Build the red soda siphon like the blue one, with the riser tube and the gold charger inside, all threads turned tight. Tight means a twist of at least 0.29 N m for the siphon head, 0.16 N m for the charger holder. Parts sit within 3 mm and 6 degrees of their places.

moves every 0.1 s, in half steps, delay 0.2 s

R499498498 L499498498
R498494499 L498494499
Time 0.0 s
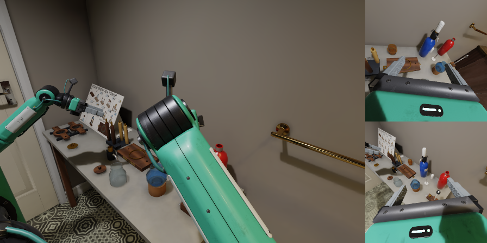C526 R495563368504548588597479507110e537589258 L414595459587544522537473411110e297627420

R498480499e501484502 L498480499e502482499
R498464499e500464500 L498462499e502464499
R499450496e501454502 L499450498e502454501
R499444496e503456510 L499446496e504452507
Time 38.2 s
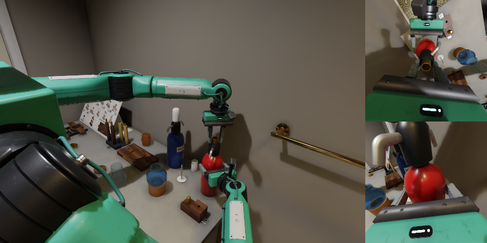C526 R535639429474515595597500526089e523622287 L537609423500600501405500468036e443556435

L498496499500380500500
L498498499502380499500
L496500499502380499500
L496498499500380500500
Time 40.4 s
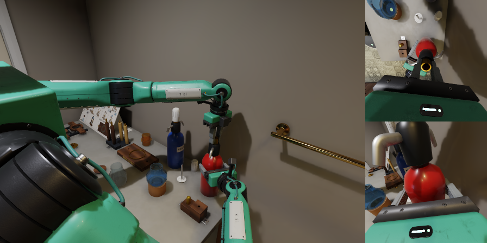C526 R535639429474515595597500526089e523622287 L537609423499600501582500557025e443562434

L496498501500614500500
L498498499500616500500
L498498499500614500500
L498498499500616500500
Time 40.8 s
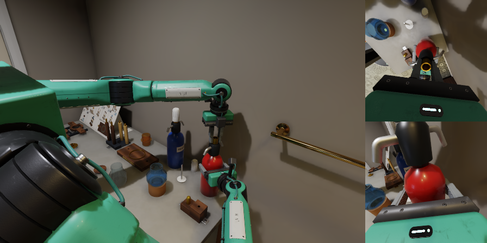C526 R535639429474516595597500526089e523622287 L537609423500600501600500495025e443560434

L496498499500614500500e505500494
L496498499500614500500
L496498499500616500500
L496498499500616500500
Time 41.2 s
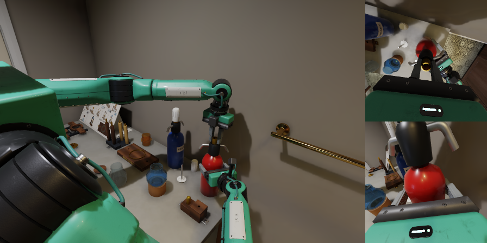C526 R535639429474515595597500526089e523622287 L537609423500600501562501422025e443559434

L496498499500616500500
L496498499500614500500
L496498499500614500500
L496498499500616500500
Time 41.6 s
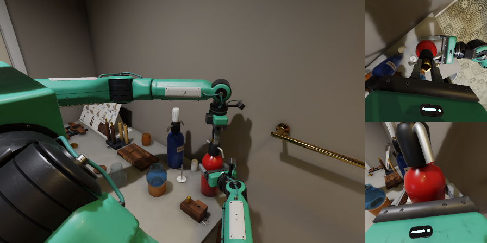C526 R535639429474515595597500526089e523622287 L537609423500600501482501402025e443558435

L496498499500616500500
L496498499500616500500
L496498499500614500500
L496498499500610500500
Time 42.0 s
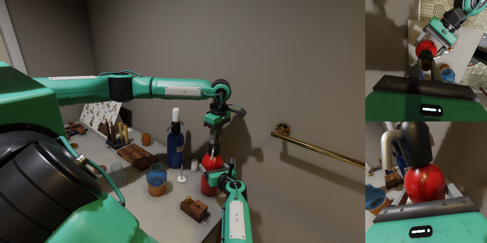C526 R535639429474515595597500526089e523622287 L537609423501600501414501449025e443556435

L496498499500598500500
L496498499500582500500
L496498499500572500500
L496498499500570500500
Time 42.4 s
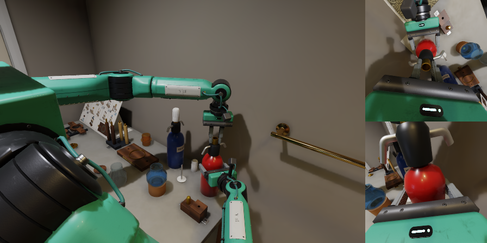C526 R535639429474515595597500526089e523622287 L537609423500600500403500523025e443555435

L496496499500570500500
L496496499500572500500
L496496499500572500500
L496498499500568500500
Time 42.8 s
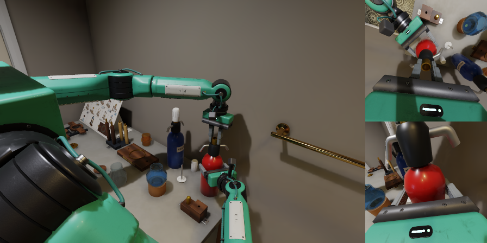C526 R535639429475515596597500526089e523622286 L537609423500600500426499568024e443555435

L496498499499544498500
L496498499499518498500
hold
L496498499500502500500
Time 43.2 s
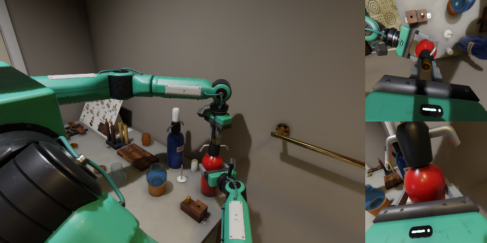C526 R535639429475515596597500525089e523622286 L537609423500600501457499590025e443554435

hold
L496498499500502500519
hold
hold
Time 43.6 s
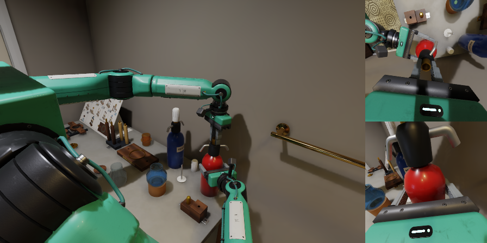C526 R535639429475515595597500526089e523622286 L537609423500600501458499591037e443554435

hold
L496492499
L496474499e503496495
L496452499499498498500e505488496
L497440497499488496500
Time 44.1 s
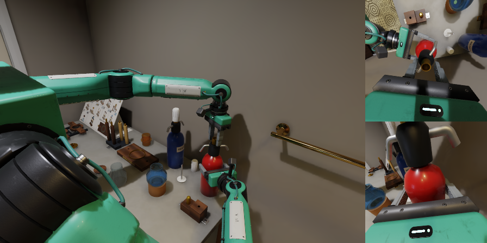C526 R535639429474515595597500526089e523622287 L536608423500600501458499591043e443554436

L494438495500474492500
L489452484499452484500
L484472473497434474500
L474500462491422467500
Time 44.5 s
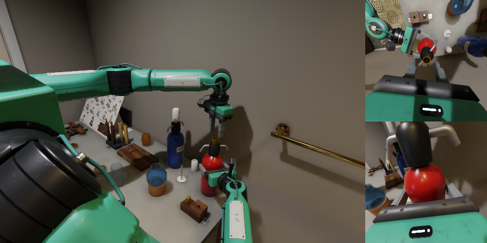C526 R535639429474515595596500526089e523622287 L536597422504600501446502584043e440549439

L464524456486414465482
L453544451478410467500
L442556452471408471500
L429564456465408481500e442586531
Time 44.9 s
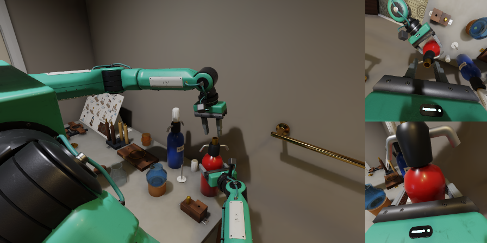C526 R535639429474515595597500526089e523622287 L531599414528596503412524540025e428557451

L422570460460410491500
L423580464456410498500
L434590467456412505500
L456606469455414509500
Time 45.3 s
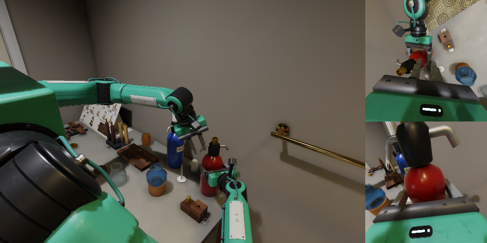C526 R535639429474515595597500526089e523622287 L517613405539592500412537470025e415576456

L482614474457418510500
L498614480463428509500
L506604486471440506500
L506580492480456502500
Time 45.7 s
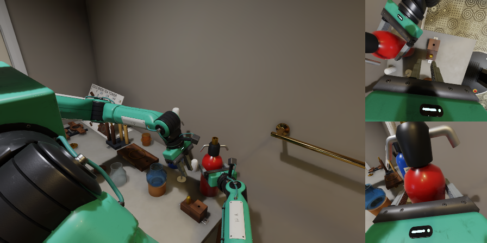C526 R534639429474516595597500526089e523622287 L510636398535593493448513416025e409597450

L503554495487472500500
L499526498496486499500
L498506501499496498500
hold
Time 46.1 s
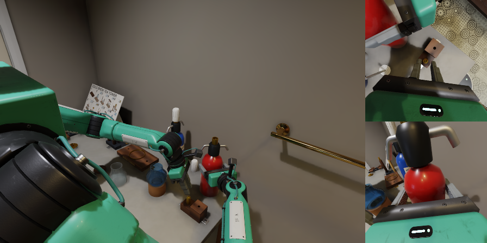C526 R535639429474515595597500526089e523622287 L511652397536593490474500403025e407606445

hold
hold
L499510498
L503524497
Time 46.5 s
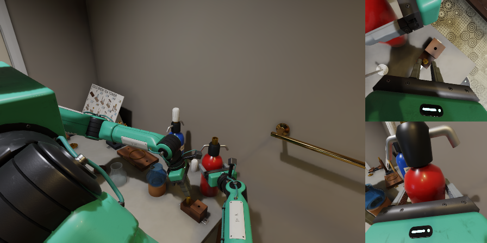C526 R535639429474515595597500526089e523622287 L511652397536593491475500403025e407606445

L501532498
L500530500
L498528501
L498522499
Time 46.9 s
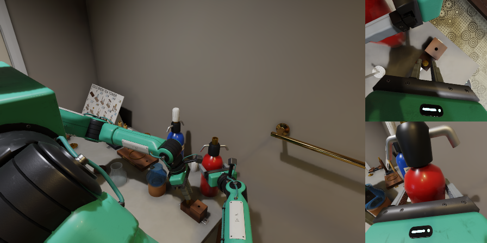C526 R535639429474515595597500526089e523622287 L512659397536593491475500403025e407608443

L496514499
hold
hold
L498496501500500500483
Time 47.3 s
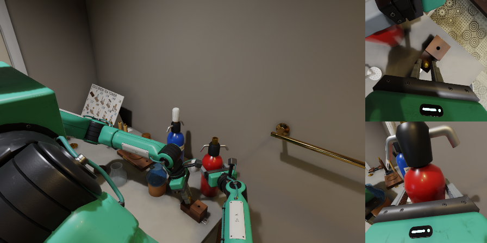C526 R535639429474515595597500526089e523622287 L512662397536593491475500403025e406609442

hold
hold
hold
hold
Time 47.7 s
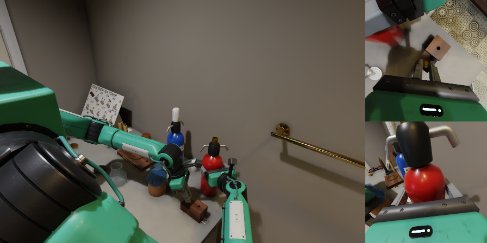C526 R535639429474515595597500526089e523622287 L512662397536593491475500403016e406609442

hold
L498474499
L498450499
L498434501
L498428501500498500500
L499412504500492500500
L500398508500488500500e518468513
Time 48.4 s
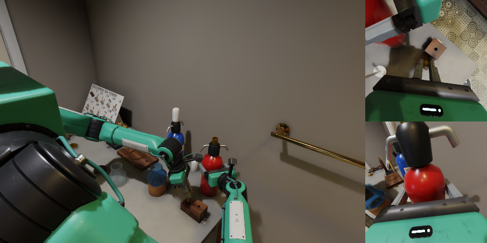C526 R535639429474515595597500526089e523622287 L512652397536593491475500403016e408605445

L504386513500486500500e522462512
L506384519500482500500
L509380522500480500500
L511382522500480500500
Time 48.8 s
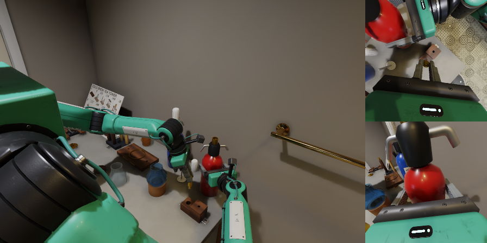C526 R535639429474515595597500526089e523622287 L513630399537593494484500401016e412596448

L518384526500478500500
L526386532500476500500
L539396543500476500500
L549406554502476499500
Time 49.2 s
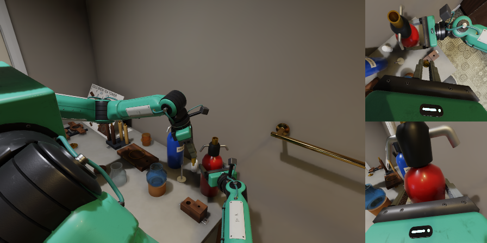C526 R535639429474515595597500526089e523622287 L516605405537593500500500400016e420584450

L553426560501476498500
L549444561501478498500e532460487
L539474547499480498500
L523498531499484498500
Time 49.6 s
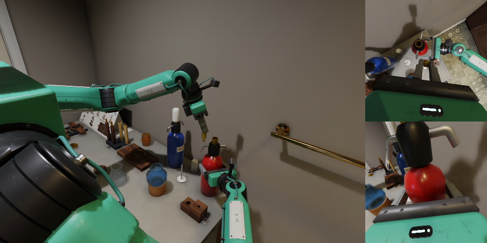C526 R535639429474515595597500526089e523622287 L527588416537593507518500402016e428571448

L508506512
hold
hold
hold
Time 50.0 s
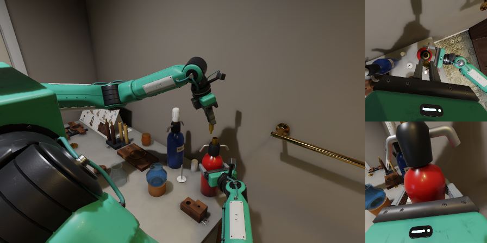C526 R535639429474515595597500526089e523622286 L532587422537593510527500404016e429571447

hold
L513508502
L527520507498500501500
L524530505
L513532502500500500500
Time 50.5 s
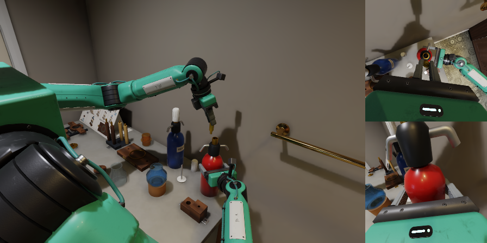C526 R534639429474516595597500526089e523622286 L534588422536593510526500404016e431571445

L502530501
L498524501
L496520501
L498516499
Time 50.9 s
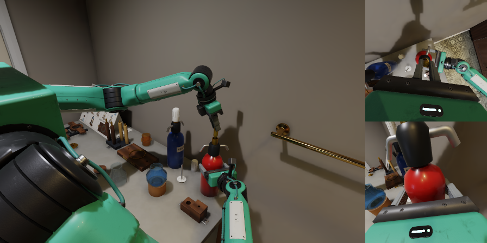C526 R534639429474515595596500526089e523622286 L537595423536593509526499404016e431573444

L498510499
hold
hold
L496498499500500500512
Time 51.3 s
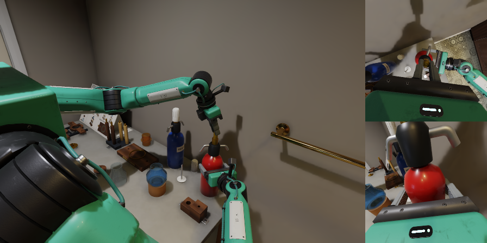C526 R535639429474515595596500526089e523622286 L538598423536593509527499404016e431575444

hold
hold
hold
L496494501
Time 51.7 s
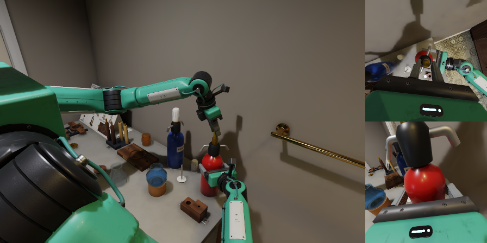C526 R534639429474515595597500526089e523622286 L537599423536593509527499404028e431575444

L496472501
L496448501500498500500
L493430504498490501500
L487426514494482502500
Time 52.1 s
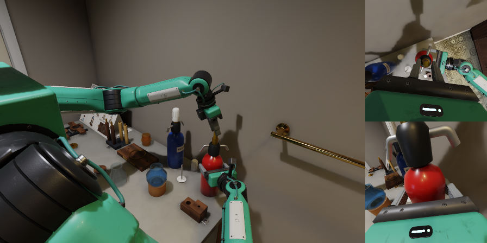C526 R535639429474515595597500526089e523622286 L537595423536593509527499404028e432572444

L475448534491470505500
L462484557489458505528
L452532572489446505500e472530519
L450572577489438505500
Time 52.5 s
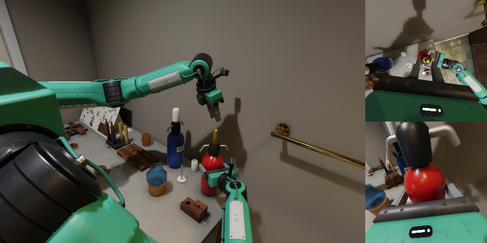C526 R535639429474515595596500526089e523622287 L534583428532594511543496410028e431566447

L453604568490436507500
L461620553493438506500
L473630537497440505500
L482632530500444506500
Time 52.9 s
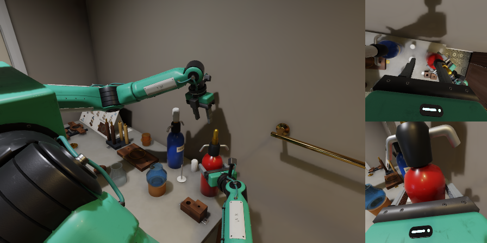C526 R534639429474516595597500526089e523622286 L525600443522596515578492438056e423579449

L490634530502448508500e506556465
L493632533506450507500
L498626536508454506500
L500612535510458505500
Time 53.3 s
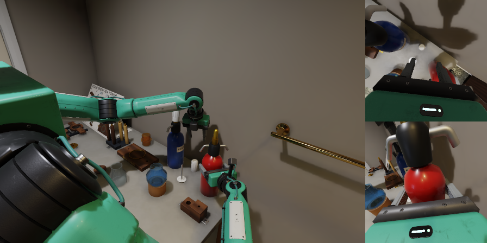C526 R534639429474515595597500526089e523622286 L522629451509597522597496475056e424591443

L498588523507468504500
L497560511504478501500e522496477
L497528505e514490492
hold
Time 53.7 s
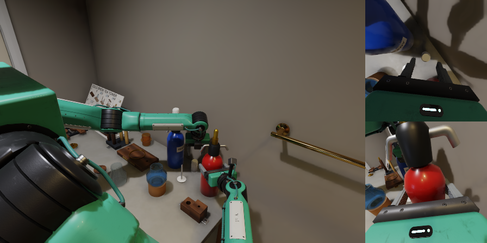C526 R535639429474515595596500526089e523622286 L522652457499596528600501502056e429594436

L498498501502500499500
hold
L498496499
hold
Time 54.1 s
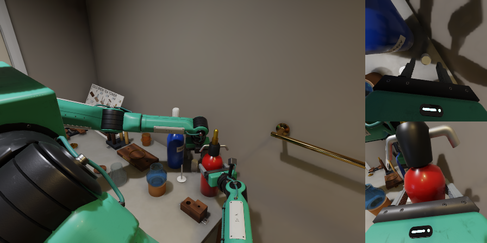C526 R535639429474515595597500526089e523622286 L522654457498596529600501505056e429593436

L496498501
L496512509
L496526516
L495534512
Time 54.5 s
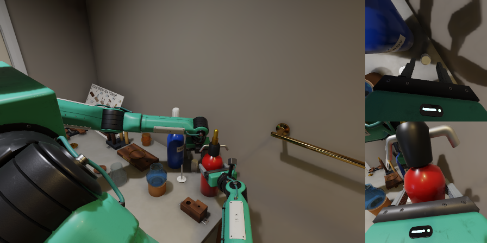C526 R534639429474515595597500526089e523622287 L522654458498596530600500505056e429593436

L497536503
L498536499
L497532497
L496518499
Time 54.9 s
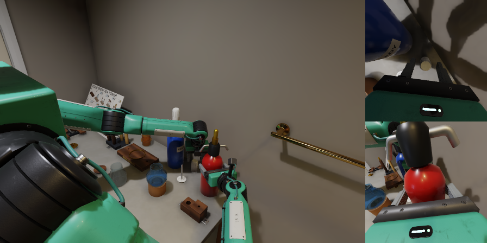C526 R534639429474516595597500526089e523622286 L522662460498596529600501505056e431595433

hold
hold
L496496499499500498464
hold
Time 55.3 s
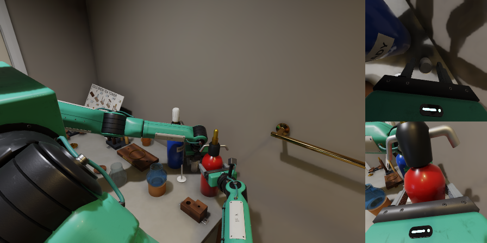C526 R535639429474516595597500526089e523622287 L522666460498596529600500505056e431595432

hold
hold
hold
hold
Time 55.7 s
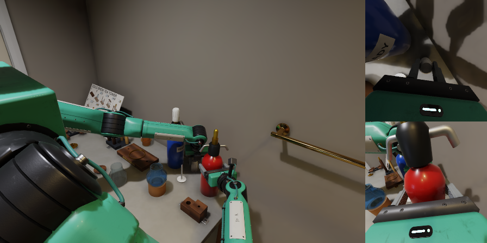C526 R535639429474515595597500526089e523622286 L522666460499596529600500505032e430596432

L498472499
L497442497500504500500
L494414493500514500500
L492398486500526500500
L489384476500532500500
